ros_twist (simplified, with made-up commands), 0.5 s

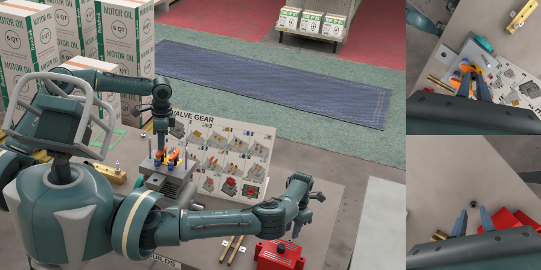R 479 -537 57, 1 0 -100, -60 -80 0, 28. L 441 -67 287, 1 0 -100, 91 41 1, 15. Base. Camera -722 -667 1165, 79 31 -54, 39 -92 5

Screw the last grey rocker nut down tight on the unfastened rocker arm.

right_twist: {linear: {x: 0.000, y: 0.000, z: 0.000}, angular: {x: 0.00, y: 0.00, z: 0.00}}
right_gripper: {position: 0.028}
left_twist: {linear: {x: -0.001, y: 0.000, z: -0.002}, angular: {x: 0.01, y: 0.00, z: -2.04}}
left_gripper: {position: 0.000}
cmd_vel: {linear: {x: 0.000, y: 0.000}, angular: {z: 0.000}}
